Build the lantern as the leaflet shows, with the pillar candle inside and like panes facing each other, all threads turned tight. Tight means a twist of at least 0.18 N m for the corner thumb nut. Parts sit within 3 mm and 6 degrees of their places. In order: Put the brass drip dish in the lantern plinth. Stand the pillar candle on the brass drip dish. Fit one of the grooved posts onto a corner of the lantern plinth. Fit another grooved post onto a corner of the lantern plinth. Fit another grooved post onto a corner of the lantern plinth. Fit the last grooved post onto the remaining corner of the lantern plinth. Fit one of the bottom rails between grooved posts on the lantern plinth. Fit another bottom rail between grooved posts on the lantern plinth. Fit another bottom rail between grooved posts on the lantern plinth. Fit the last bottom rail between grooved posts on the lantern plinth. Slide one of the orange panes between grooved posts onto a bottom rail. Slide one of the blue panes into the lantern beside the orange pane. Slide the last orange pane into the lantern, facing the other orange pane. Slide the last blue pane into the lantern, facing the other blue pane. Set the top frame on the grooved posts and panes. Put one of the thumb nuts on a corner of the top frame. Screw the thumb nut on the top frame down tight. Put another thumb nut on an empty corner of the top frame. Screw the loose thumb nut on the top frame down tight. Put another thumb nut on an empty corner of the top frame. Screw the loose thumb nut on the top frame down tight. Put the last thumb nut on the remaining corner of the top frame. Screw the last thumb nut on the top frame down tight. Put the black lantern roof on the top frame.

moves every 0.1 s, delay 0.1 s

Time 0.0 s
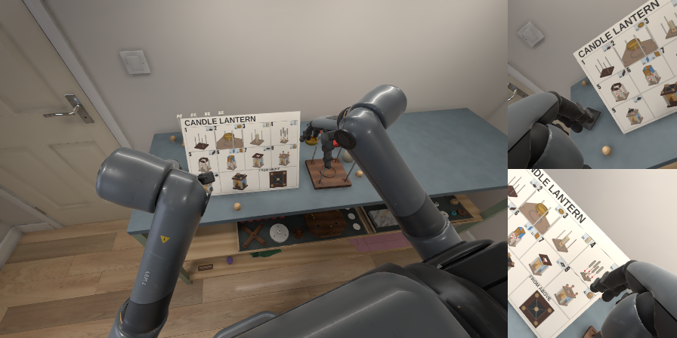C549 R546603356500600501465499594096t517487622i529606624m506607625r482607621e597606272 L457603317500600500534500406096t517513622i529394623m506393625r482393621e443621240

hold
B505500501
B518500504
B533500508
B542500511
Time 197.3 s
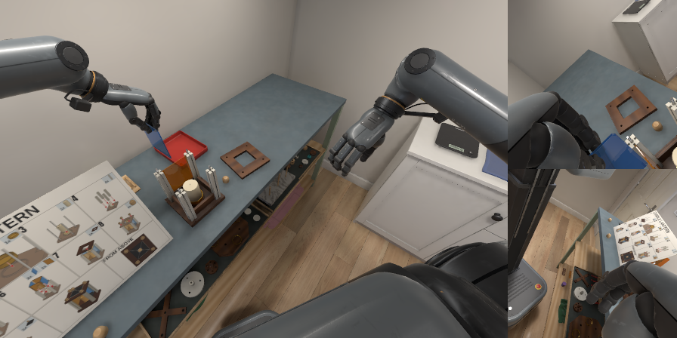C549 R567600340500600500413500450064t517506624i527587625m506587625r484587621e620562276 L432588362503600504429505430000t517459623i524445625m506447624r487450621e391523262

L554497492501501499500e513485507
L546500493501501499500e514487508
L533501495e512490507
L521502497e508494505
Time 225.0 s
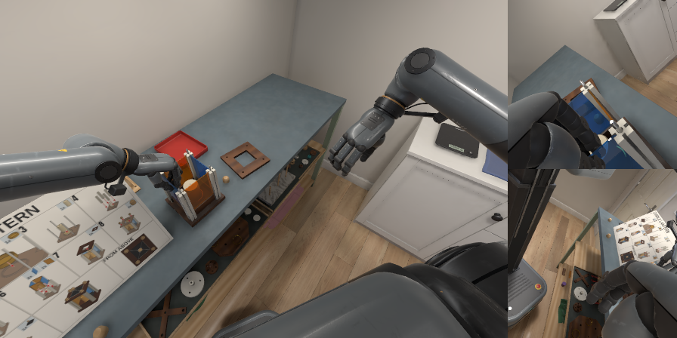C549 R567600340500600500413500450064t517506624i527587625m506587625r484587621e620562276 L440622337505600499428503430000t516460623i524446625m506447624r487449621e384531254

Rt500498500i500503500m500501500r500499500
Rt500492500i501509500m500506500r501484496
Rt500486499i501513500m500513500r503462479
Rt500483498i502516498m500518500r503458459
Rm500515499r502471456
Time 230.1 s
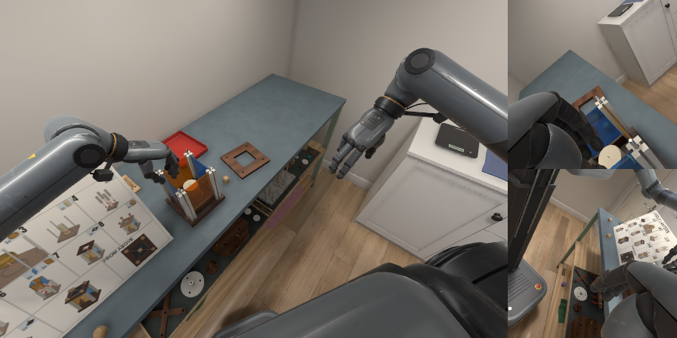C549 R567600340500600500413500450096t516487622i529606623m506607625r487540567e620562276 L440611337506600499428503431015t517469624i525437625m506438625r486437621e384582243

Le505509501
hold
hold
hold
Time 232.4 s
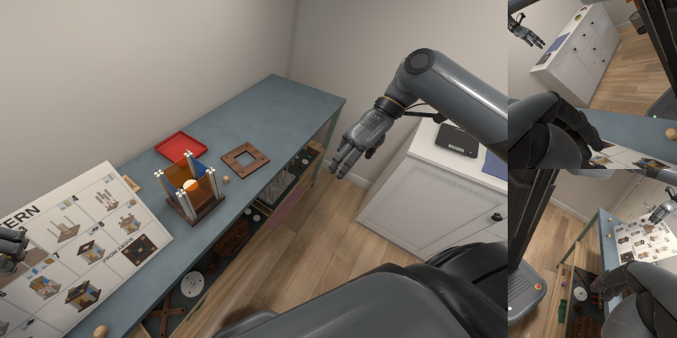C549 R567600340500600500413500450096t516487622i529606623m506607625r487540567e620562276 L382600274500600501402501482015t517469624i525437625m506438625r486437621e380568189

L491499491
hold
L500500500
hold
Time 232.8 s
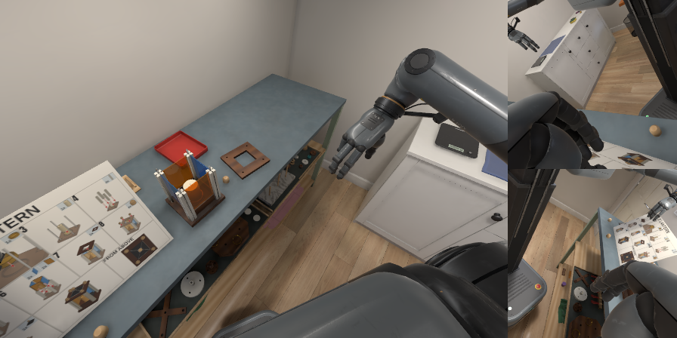C549 R567600340500600500413500450096t516487622i529606623m506607625r487540567e620562276 L379600271500600500402500482015t517469624i525437625m506438625r486437621e381568188

hold
hold
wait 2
R491506507500502500500t500510502i499492502m500497500
R481514514500506500500t500515502i499486502m500491500
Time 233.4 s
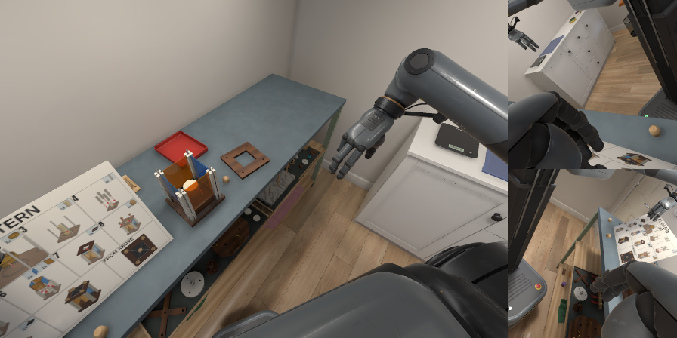C549 R567600340500600500413500450096t516487622i529606623m506607625r487540567e620562276 L379600271500600500402500482015t517469624i525437625m506438625r486437621e381568188

R470522523500516500500t500517501i499485501m500488500
R460528530500525500500t500512500i499489500m500489500
R456531534501530500500t500510500i499490500m500489500
R454531535501531500500i500496500m500488500
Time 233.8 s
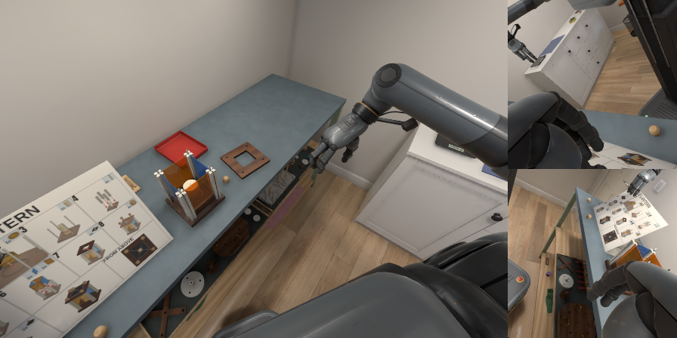C549 R554609349500600499404500470072t517505624i528590625m506596625r487540567e617562283 L379600271500600500402500482015t517469624i525437625m506438625r486437621e381568188

R454531534501531500500i500496500m500490500
R454532535502532500500i500497500m500495500
R454533535502532500500t500502500i500500499m500500499
R453532534502531500500t500507500i500498500m500499500r500500499
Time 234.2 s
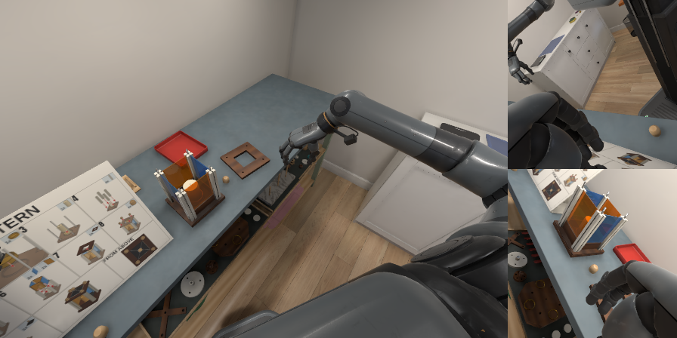C549 R534623365501600498402501517057t517510624i527584625m506584625r487540567e610571293 L379600271500600500402500482015t517469624i525437625m506438625r486437621e381568188

R453531534502531500500t501500500i500500499m500499500r500501500
R453531534502531501500t500504500i500496500m500495500r500500499
R457528530503527501500t500497500i500499500m500499500r500500501
R463524525503522500500
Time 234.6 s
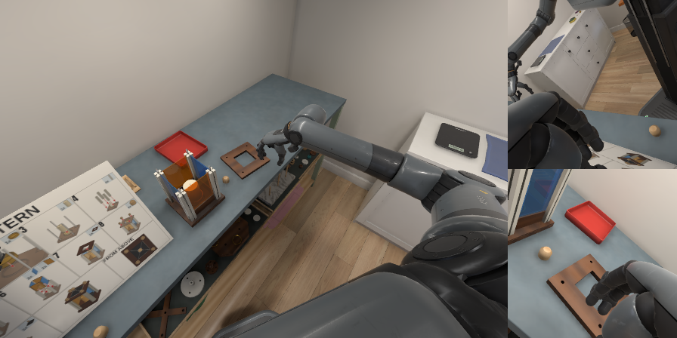C549 R512639382500600498423501564051t517514624i527582624m506582625r487540566e591589304 L379600271500600500402500482015t517469624i525437625m506438625r486437621e381568188

R473517519502514500500
R482511512502506500500
R492506506
hold
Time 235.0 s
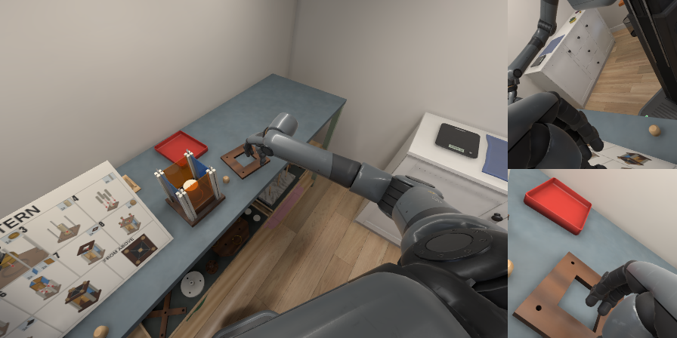C549 R501645389500600500435500576054t517512624i527582625m506583625r487540567e581594307 L379600271500600500402500482015t517469624i525437625m506438625r486437621e381568188

hold
hold
hold
hold
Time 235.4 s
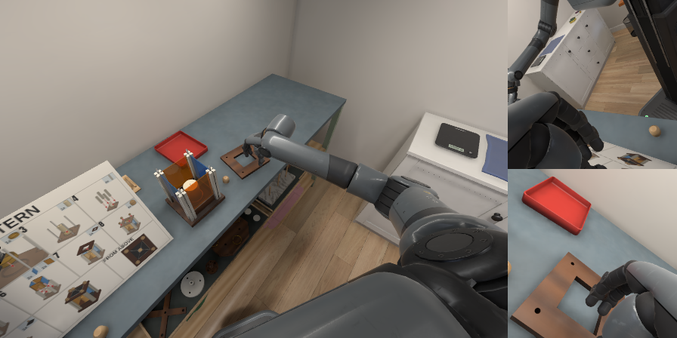C549 R501645389500600500435500576054t517512624i527582625m506583625r487540567e581594307 L379600271500600500402500482015t517469624i525437625m506438625r486437621e381568188

R498507500
R496514500
R497518500
R499519500
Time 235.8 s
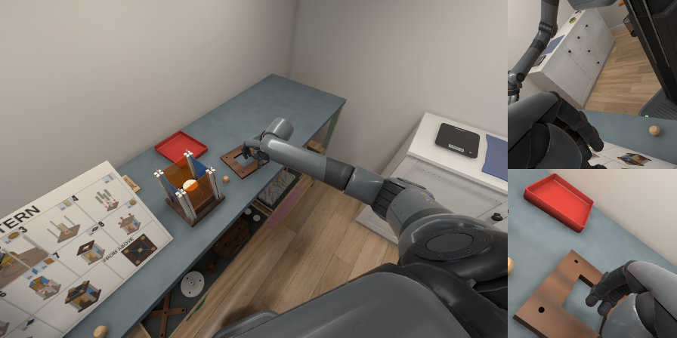C549 R500651390500600500435500576054t517512624i527582625m506583625r487540567e579596307 L379600271500600500402500482015t517469624i525437625m506438625r486437621e381568188

R499517499
R500513499
hold
R500502500
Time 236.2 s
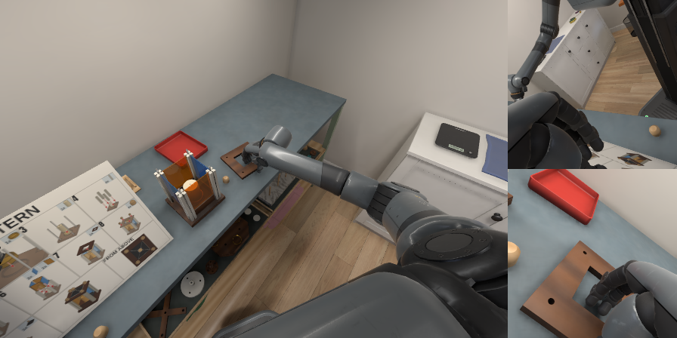C549 R500656389500600500435500576054t517512624i527582625m506583625r487540567e577598306 L379600271500600500402500482015t517469624i525437625m506438625r486437621e381568188

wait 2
Rt500502500i500497500m500497500
Rt500505500i500495500m500495500
hold
Rt500504500i500495500m500495500
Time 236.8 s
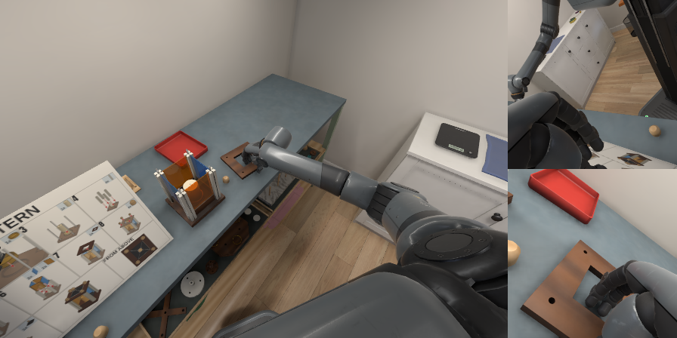C549 R500656389500600500435500576050t517513624i527580625m506580625r487540567e577598306 L379600271500600500402500482015t517469624i525437625m506438625r486437621e381568188

Rt500504500i500495500m500495500
Rt500504500i500495500m500495500
Rt500504500i500495500m500495500
Rt500504500i500495500m500495500
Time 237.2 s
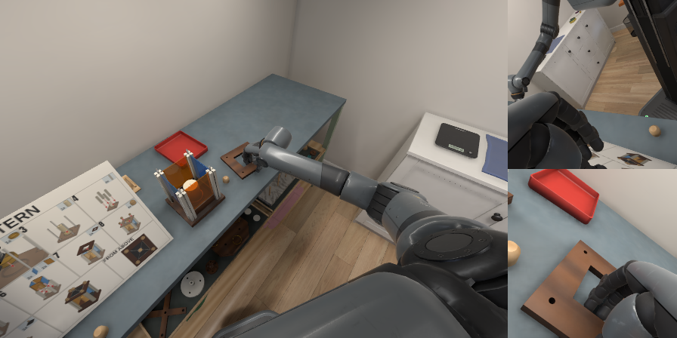C549 R500656389500600500435500576038t517518624i526573625m506573625r487540567e577598306 L379600271500600500402500482015t517469624i525437625m506438625r486437621e381568188

Rt500505499i500498499m500498499
Rt501518496i499493498m500493497r500500497
Rt503530491i499487496m500488495
Rt503532490i499485496m500486495r500500497
Rt503532490i499483496m500484495r500500497
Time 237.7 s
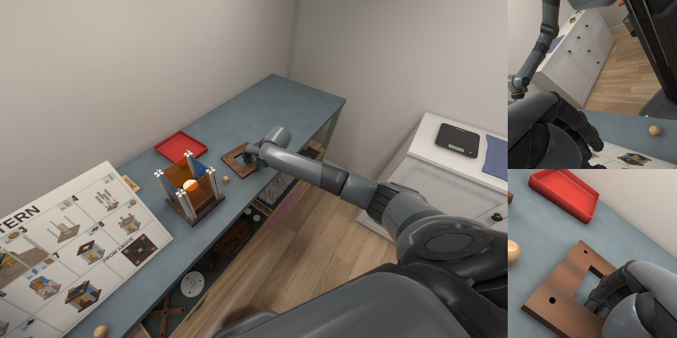C549 R500656389500600500435500576034t516521623i526572624m506572624r487540564e577598306 L379600271500600500402500482015t517469624i525437625m506438625r486437621e381568188

Rr500500497
Rt504531490r500500497
Rr500500497
hold
R500498500r500501497
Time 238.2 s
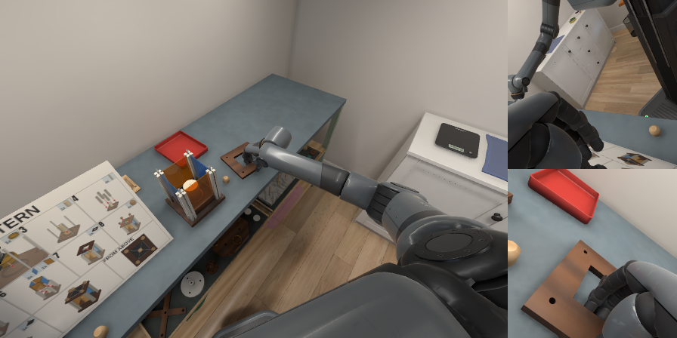C549 R500656389500600500435500576034t516521623i526571624m506572624r487540561e577598306 L379600271500600500402500482015t517469624i525437625m506438625r486437621e381568188

R500489499
R499476498
R498460494500499500500r500501499
R495449489
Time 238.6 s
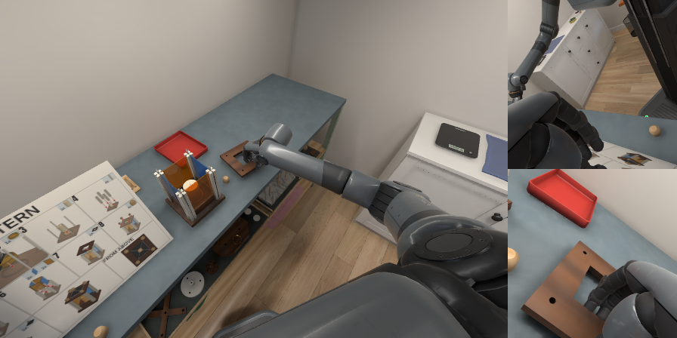C549 R500651389500600500435500576034t516521623i526572624m506572624r487541558e579597306 L379600271500600500402500482015t517469624i525437625m506438625r486437621e381568188

R492444483499498500500
R489444478499497500500
R484446475
R480449471500498499500
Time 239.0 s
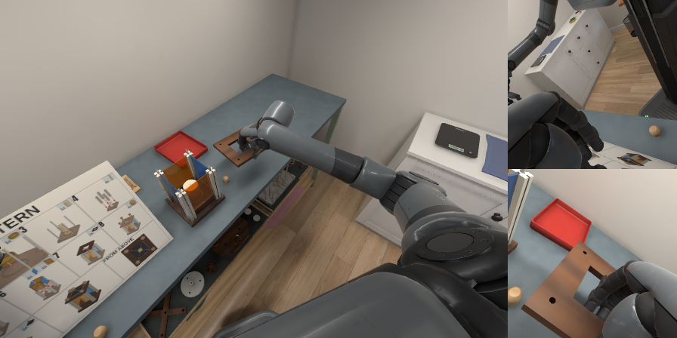C549 R497628382500600500433500574034t516522623i526572624m506572624r487542557e583591308 L379600271500600500402500482015t517469624i525437625m506438625r486437621e381568188

R476454467499497499500
R472459464499496500500
R466467461500496500500
R461477459500496500500
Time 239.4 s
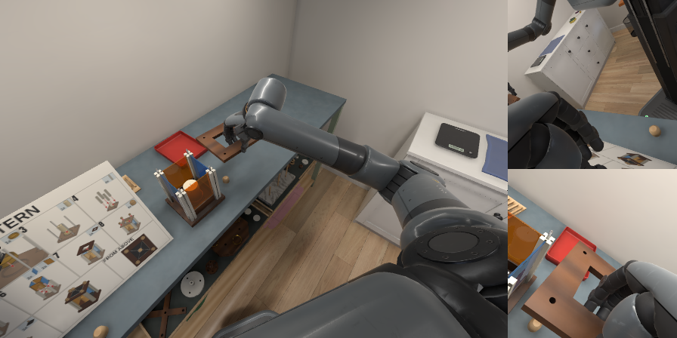C549 R486608368501600500430501572034t516522623i526572624m506572624r487542557e581587312 L379600271500600500402500482015t517469624i525437625m506438625r486437621e381568188

R459488459499496500500
R458498460499496499500
R462507466500497500500
R469511472500497500500
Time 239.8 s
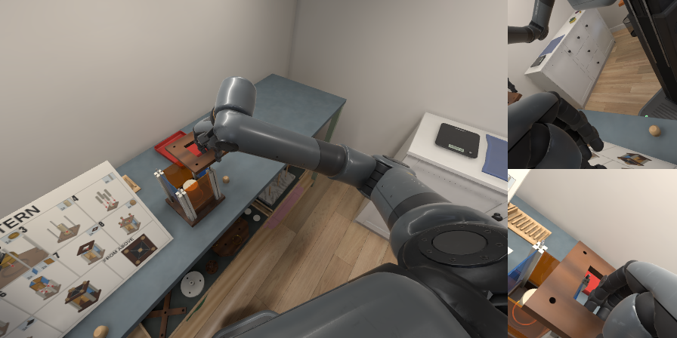C549 R469602350502600499426502568034t516522623i526572624m506572624r487542557e569588317 L379600271500600500402500482015t517469624i525437625m506438625r486437621e381568188

R479511480500497500500
R487510488500498501500
R494506495
hold
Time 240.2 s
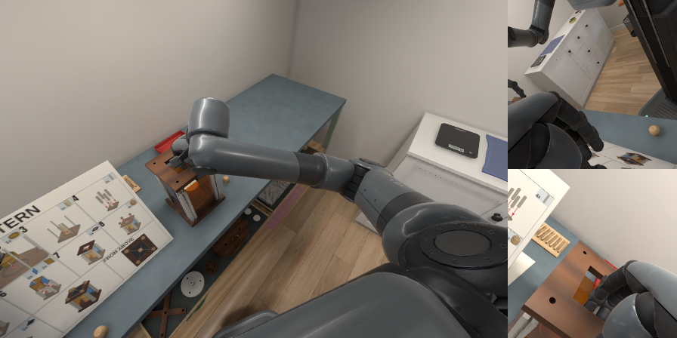C549 R458607341502600499424502565034t516522623i526572624m506572624r487542557e561591317 L379600271500600500402500482015t517469624i525437625m506438625r486437621e381568188

R500499499500499500500
hold
R500499500
hold
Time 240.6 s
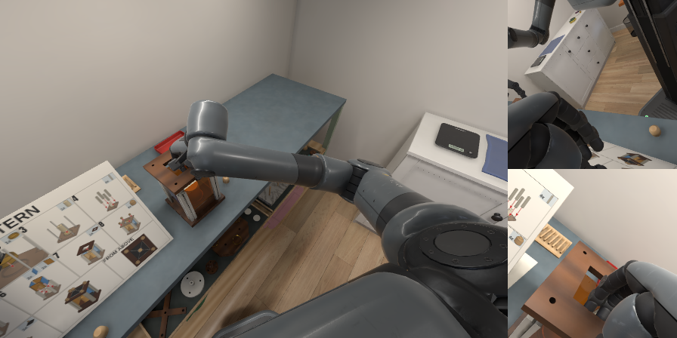C549 R458608340502600499423502564034t516522623i526572624m506572624r487542557e561591317 L379600271500600500402500482015t517469624i525437625m506438625r486437621e381568188

R501500500501501501500
R501501499
R501502499501501502500
R501502499
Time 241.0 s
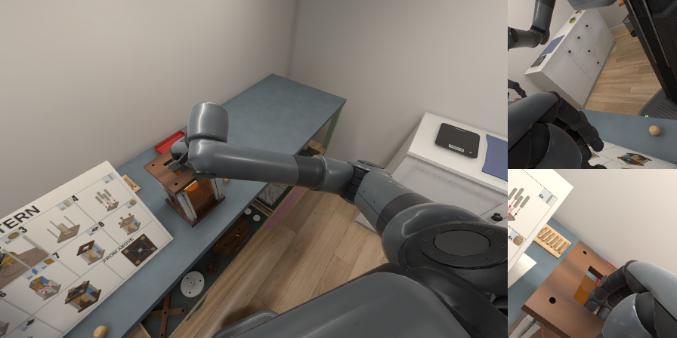C549 R458608340500600500424500565034t516522623i526572624m506572624r487542557e562592316 L379600271500600500402500482015t517469624i525437625m506438625r486437621e381568188

R502502499501501501500
R501502499501501501500
R501503499501501501500e504499500
R501503499
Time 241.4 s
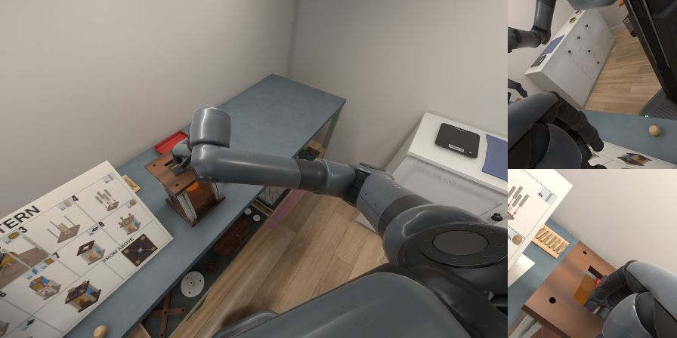C549 R458609340499600501425499566034t516522623i526572624m506572624r487542557e562593316 L379600271500600500402500482015t517469624i525437625m506438625r486437621e381568188

R501503500501500501500
R500504499
R500504499
R500504500
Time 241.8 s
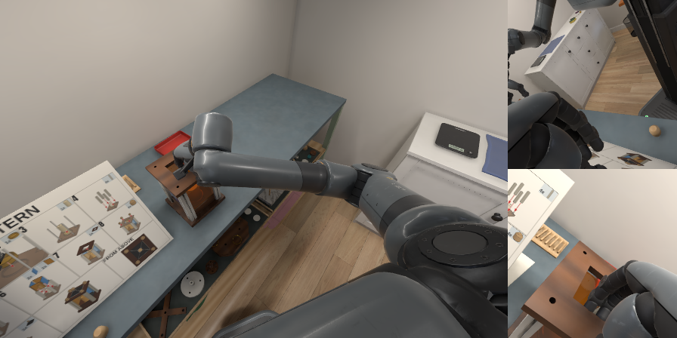C549 R458611340498600502425497566034t516522623i526572624m506572624r487542557e564593315 L379600271500600500402500482015t517469624i525437625m506438625r486437621e381568188

hold
hold
hold
R500503499
R500506499
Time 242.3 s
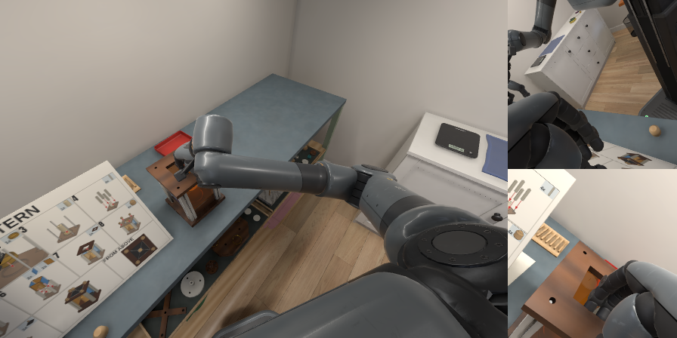C549 R458612340498600502425497566034t516522623i526572624m506572624r487542557e564593315 L379600271500600500402500482015t517469624i525437625m506438625r486437621e381568188

R500507500
R500506500
Rt505531490r500501499
hold
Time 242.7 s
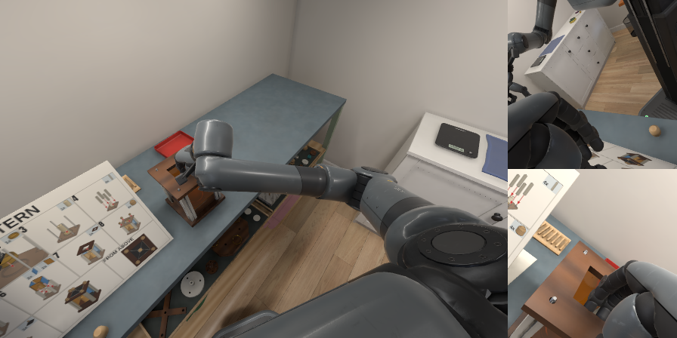C549 R458615340498600502425497566034t516522623i526572624m506572624r487542557e564594314 L379600271500600500402500482015t517469624i525437625m506438625r486437621e381568188

hold
Lt500501500i500498500m500499500
Lt499510502i501487502m500492501r500504497
Lt499526502i502474502m500478503r501518484
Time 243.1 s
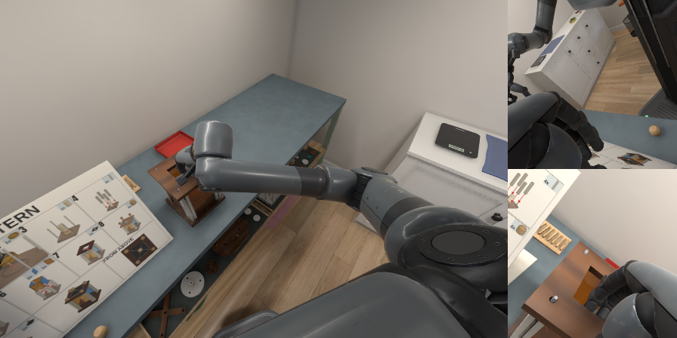C549 R458615340498600502425497566034t517522623i526572624m506572624r486543556e564594314 L379600271500600500402500482016t517470624i525436625m506437625r486437621e381568188

Lt500536499i503464499m500470502r501524466
Lt501534497i503472498m500468500r501518457
Lt501522496i502481496m500474497r500506466
Lr499498480
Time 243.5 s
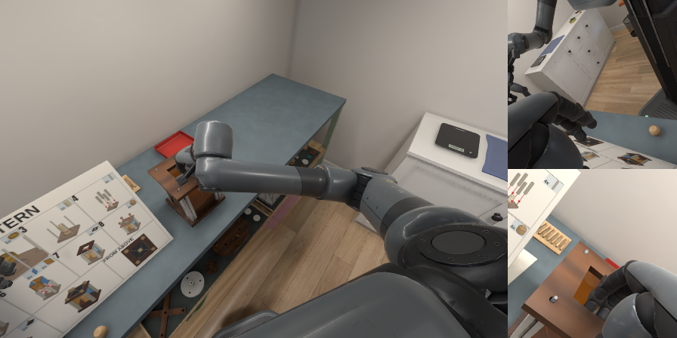C549 R458615340498600502425497566034t517522623i526572624m506572624r486543556e564594314 L379600271500600500402500482094t517509623i529398625m506400627r487462576e381568188

Lm500493498r500499491
Lr500499495
hold
hold
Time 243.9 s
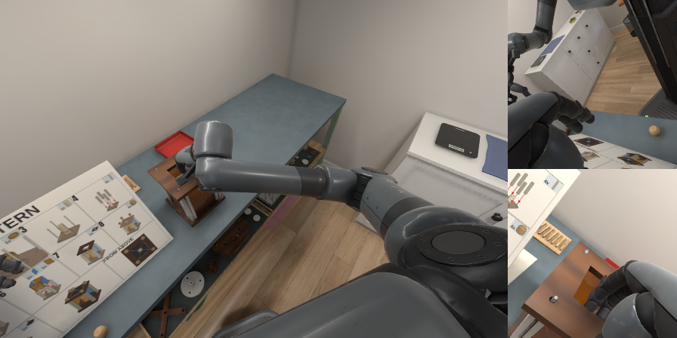C549 R458615340498600502425497566034t517522623i526572624m506572624r486543556e564594314 L379600271500600500402500482096t517513622i529394623m506393625r487460567e381568188

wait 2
R501500500t503521495i499489498m500489497 L503492508t500490502i499509502m500504500
Rt501505499i500497499m500497499 L507483519t500484502i499514502m500509500e491484516
Rt500499500i500501500m500501500 L512473532499499500500t500483501i499515501m500512500e487478527
R500498500t500499500i500501500m500501500 L515466542500497500500t500487500i499511500m500512500
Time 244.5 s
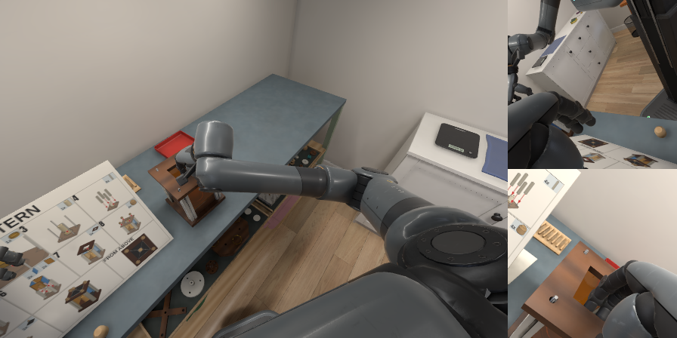C549 R458615340498600502425497566036t517521623i526573625m506573625r486543556e565595314 L381595276500600499402500482083t517502624i528405625m506399625r487460567e378562195

R500489500t500498500i500502500m500502500 L517463548501491500500t500489500i499510500m500512500
R502479502t500498500i500502500m500502500 L517463550501484500500t500489500i499511500m500512500
R510476509500497500500t500493500i501506500m500506500r500499502 L518464550501481500500t500489500i499511500m500512500
R520479517500494500500t500492500i501508500m500507500r500499505 L519466551501480500500t500494500i500505500m500512500
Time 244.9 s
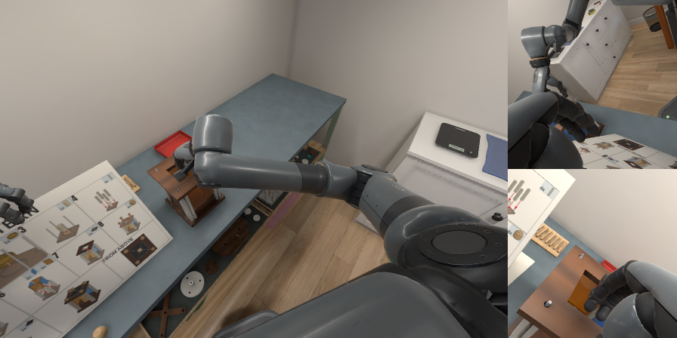C549 R459609341498600502424497565040t517518623i526575625m506575625r486543556e565592316 L388578297500600499406499465055t517487624i527418625m506414625r487460567e374556211

R534488528499490500500t500494500i501506500r500500506 L521468553501479500500i500505500m500505500
R545496535499485500500r500499505 L523470555501477500500t500498500m500505500
R551499536499483500500r500499505 L526473555501476500500i500504500m500501500
R553499533499483500500 L529476554501475500500t500487498i499508499m500507499r500500498
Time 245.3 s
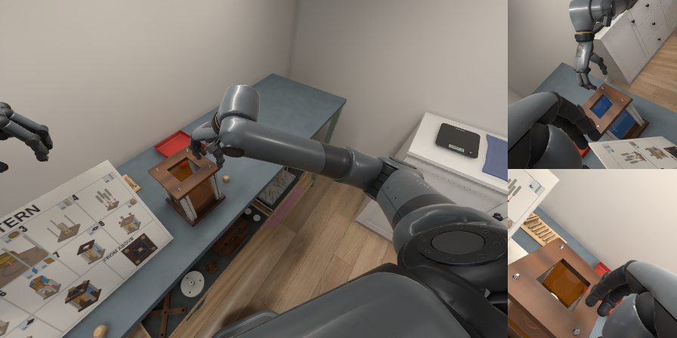C549 R475605353498600501414498551054t517511624i527582625m506582625r487542563e581585314 L396565320500600498423499437042t517483624i526425625m506423625r487460567e374554231

R554499529500483500500r500499503 L532481553502473500500t500498500i500502500m500502500r500501500
R555499526500482500500r500499502 L534486553502472500500t500502500i500498500r500500501
R556499521500481500500 L539493550502471501500r500500501
R558499517500480499500 L544500548501471501500m500499500
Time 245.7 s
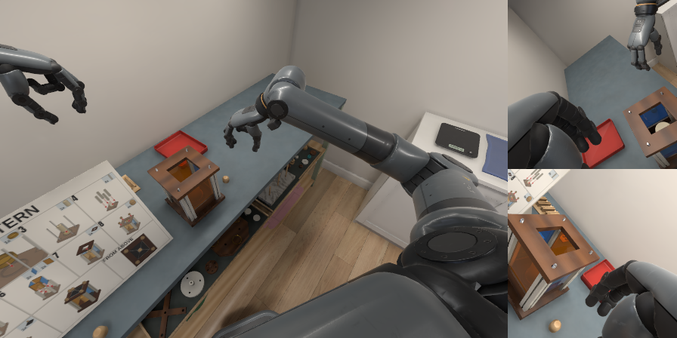C549 R499604366498600501403498526054t517511623i527582625m506582625r487540566e594578308 L410558343500600498454499411037t517479623i526427625m506426624r487460567e379551250

R560498511499479499500 L548508544501471500500t500501500
R561498504499479499500 L550517539502471500500
R560498495499478499500 L550526531502472501500
R559497487499478499500 L550533525502474501500
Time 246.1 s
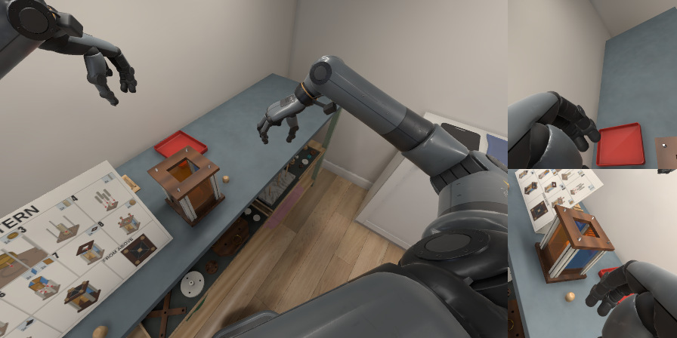C549 R526603369498600501400498494054t517511623i527582625m506582625r487540567e602573302 L430563361500600498496498400040t517482623i526425625m506425624r487460567e390551267

R557496479500478499500 L549539519502476500500
R554496472500479499500 L547543515501478500500
R549496465499481498500 L543548510501480500500
R544496460499483498500 L540551507501482500500
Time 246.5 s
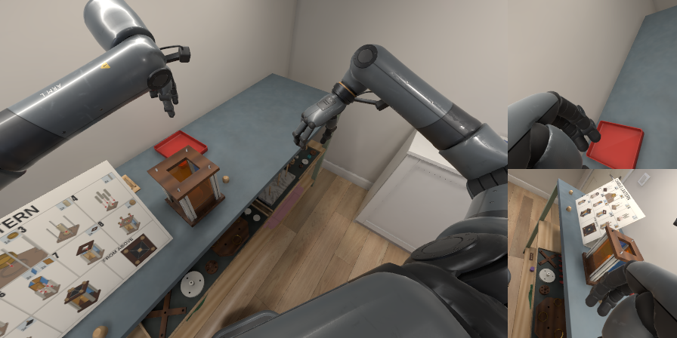C549 R550601359498600501407499463054t517511623i527582625m506582625r487540567e612568292 L451580370500600499531499405040t517482623i526425625m506425624r487460567e404558280

R535496460499488498500 L536554504501484500500e530519515
R527497464498494499500 L532555502501485500500
R518498472 L527557501500487500500
R511499481 L524560501500488500500
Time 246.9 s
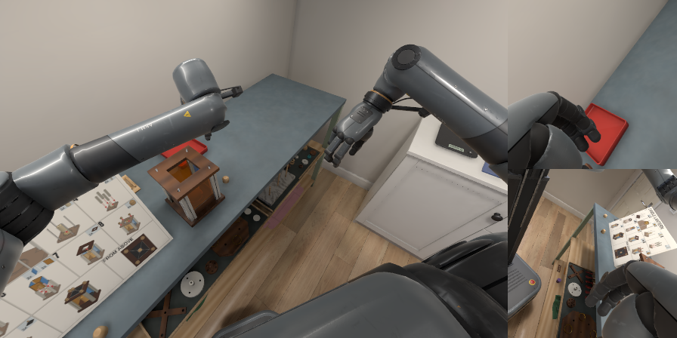C549 R563600345499600501413500450054t517511623i527582625m506582625r487540567e617566281 L464601372500600499552500414040t517482623i526425625m506425624r487460567e415565285

R505500490 L520561500501489500500
R502501497 L515561499501490500500e527523501
L510555499500492500500
L506546499500493500500
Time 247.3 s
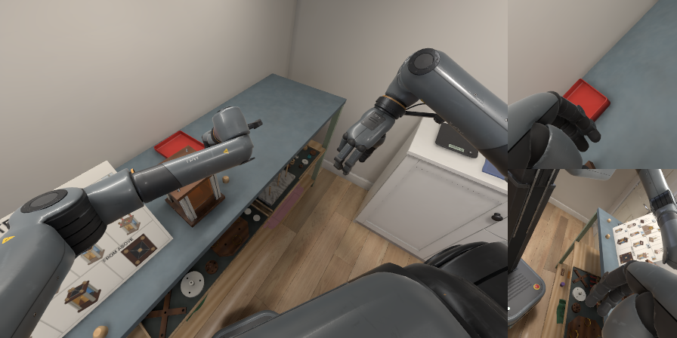C549 R566600340499600500413499450054t517511623i527582625m506582625r487540567e619567276 L473628371500600499566500425040t517482623i526425625m506425624r487460567e428576286

L504534499
L502522499501498500500
L500511499
hold
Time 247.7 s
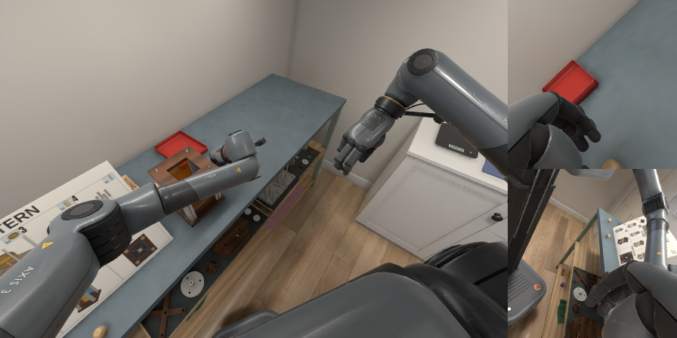C549 R567600340499600500413499450054t517511623i527582625m506582625r487540567e619567276 L475645371500600499571500430040t517482623i526425625m506425624r487460567e435582284

hold
L496507500
L493515501500499499500
L495519501
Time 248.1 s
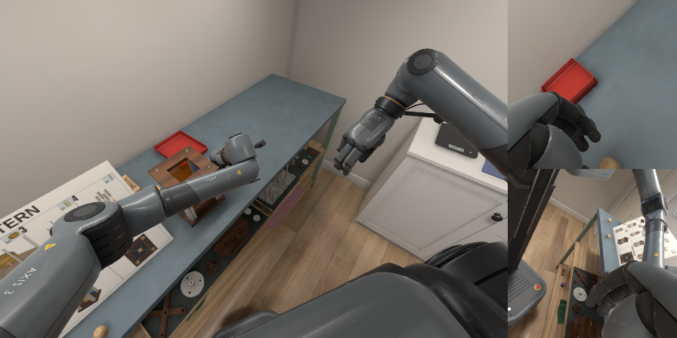C549 R567600340499600500413499450054t517511623i527582625m506582625r487540567e619567276 L474647371500600500571500430040t517482623i526425625m506425624r487460567e435584284

L498519500
L499517500
L500514500e505502500
L500508499
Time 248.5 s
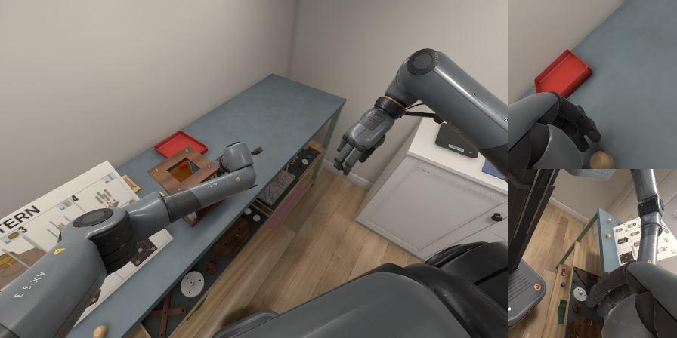C549 R567600340500600500413500450054t517511623i527582625m506582625r487540567e619567276 L473654372501600500572499430040t517482623i526425625m506425624r487460567e437586283

hold
hold
hold
Lt500497500i500504500m500503500
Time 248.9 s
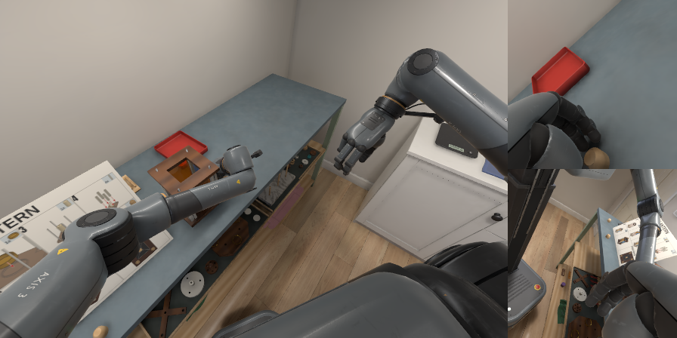C549 R567600340500600500413500450054t517511623i527582625m506582625r487540567e619567276 L473656372501600500572499430040t517482623i526425625m506425624r487460567e438586283

Lt500495500i499506500m500505500
hold
L500500500t500496500i499506500m500505500
Lt500497500i499506500m500505500
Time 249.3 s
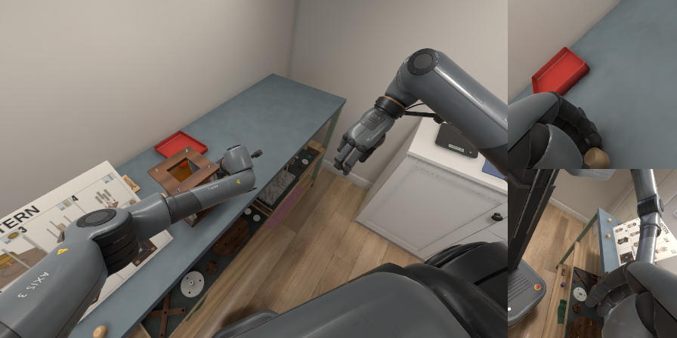C549 R567600340500600500413499450054t517511623i527582625m506582625r487540567e619567276 L473656372501600500572499430030t517477623i526431625m506430624r487460567e438586283

Lt500497500i499506500m500505500
Lt500496500i499506500m500505500
Li499506499m500505500
Lt500496500i499507499m500505500
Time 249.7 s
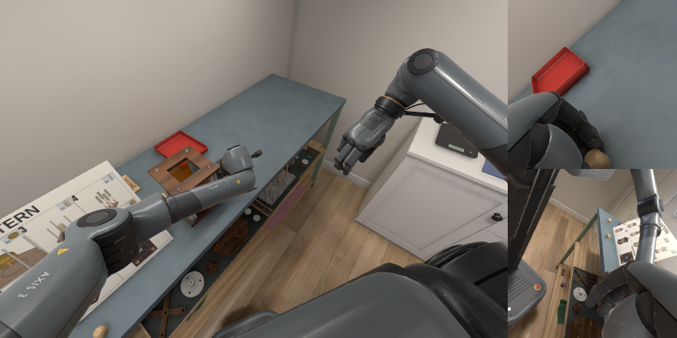C549 R567600340500600500413500450054t517511623i527582625m506582625r487540567e619567276 L473656372501600500572499430020t517474624i525438625m506436625r487460567e438586283

Lt499500500i500502500m500501500
Lt500492498i500503499m500502499r500500499
Lt501484495i500506497m500505497r500500497
Lt502479494i499509497m500508496
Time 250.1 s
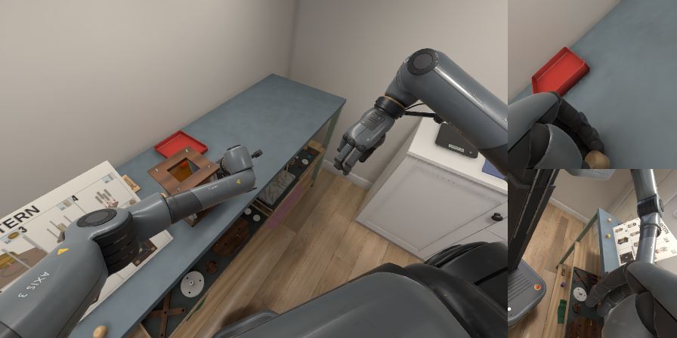C549 R567600340500600500413500450054t517511623i527582625m506582625r487540567e619567276 L473656372501600500572499430017t517472623i525440625m506437625r487460566e438586283

Lt502482495i499509497r500500497
Lt502482495i499510497m500510496r500500497
Lr500500497
Lr500500497
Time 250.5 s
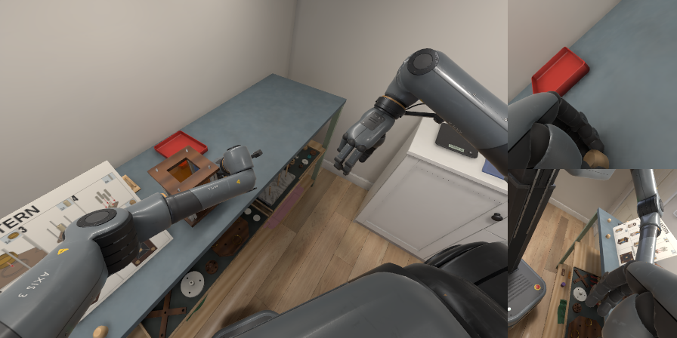C549 R567600340500600500413499450054t517511623i527582625m506582625r487540567e619567276 L473656372501600500572499430016t517471623i525441624m506437624r487460562e438586283

L500498500r500500497
L500488500
L499475500r500499498
L499460501
